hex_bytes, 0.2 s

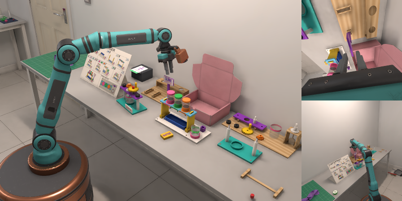R 115 817 1703, 18 97 -18, 71 0 70, 25. Base. Camera 1838, 0 51 86, 100 0 0

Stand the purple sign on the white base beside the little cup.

8637FD91B8038397FFC4A800800800
